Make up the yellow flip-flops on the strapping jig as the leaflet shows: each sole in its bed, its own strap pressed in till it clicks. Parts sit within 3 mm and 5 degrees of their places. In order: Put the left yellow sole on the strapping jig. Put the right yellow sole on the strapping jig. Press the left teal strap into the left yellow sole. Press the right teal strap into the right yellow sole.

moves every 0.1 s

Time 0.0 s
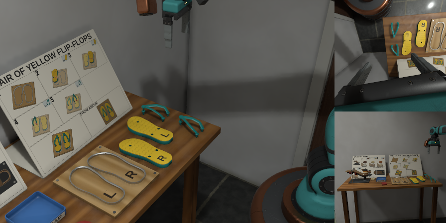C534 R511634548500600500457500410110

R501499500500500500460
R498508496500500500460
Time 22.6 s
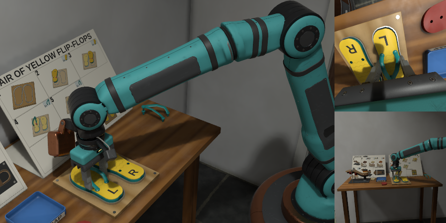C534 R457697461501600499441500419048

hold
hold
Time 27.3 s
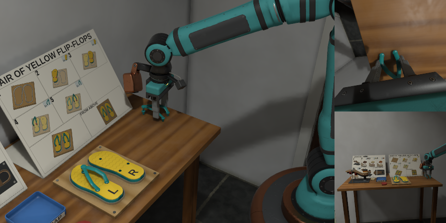C534 R499701548500600500454500411048

hold
hold
R499482496
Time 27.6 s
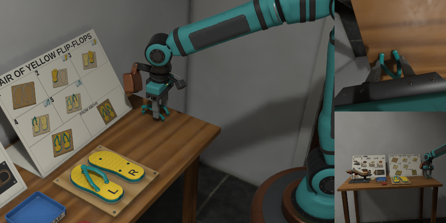C534 R499701548500600500454500411048

R497466490
R491458475500502500500
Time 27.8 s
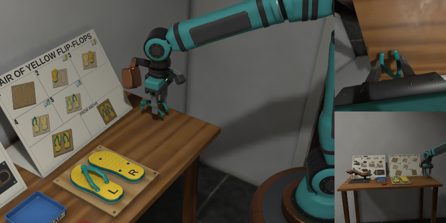C534 R498693545500600501454500411048

R484465460500503500500
R477476446500503500500
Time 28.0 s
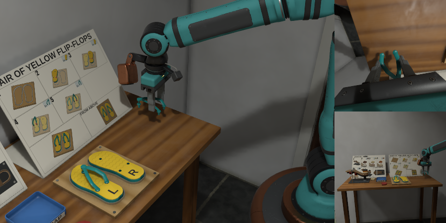C534 R494687537500600501452501412048

R475485441499503500500
R476492439499503500500
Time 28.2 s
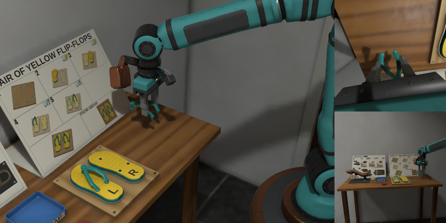C534 R489685526500600501451501413048

R476496439499503500500
R475498438499503501500
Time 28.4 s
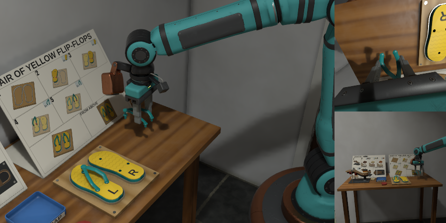C534 R485685515500600501449501414048

R475499438499504501500
R475501439499504500500
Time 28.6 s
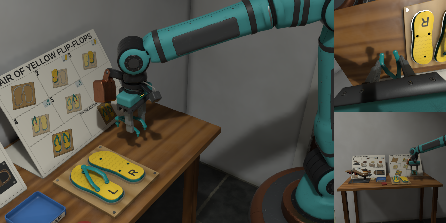C534 R480685503500600501447501415048

R476503440499503500500
R478505445499503500500
